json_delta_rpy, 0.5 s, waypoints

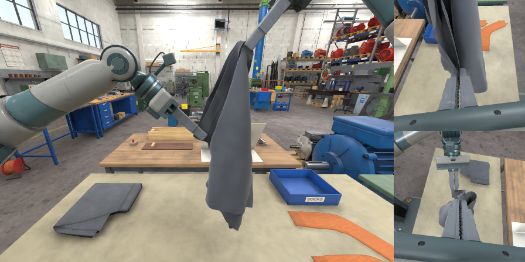R 580 -132 683, 0 61 -79, 100 -1 0, 3. L 566 -12 450, 18 -69 -71, -97 -25 0, 4. Base. Head 0 19. Camera 149 0 606, 94 0 -33, 0 -100 0

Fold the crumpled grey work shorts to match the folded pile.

{"right": {"position": {"x": -7.8, "y": -2.5, "z": -22.0}, "rotation": {"roll": -2.2, "pitch": 0.1, "yaw": 0.0}, "grip": 0.00}, "left": {"position": {"x": -4.3, "y": 27.6, "z": 20.7}, "rotation": {"roll": 3.7, "pitch": 0.7, "yaw": -2.7}, "grip": 0.05}, "base": {"forward": 0.0, "left": -0.1, "turn_left": 0.0}}
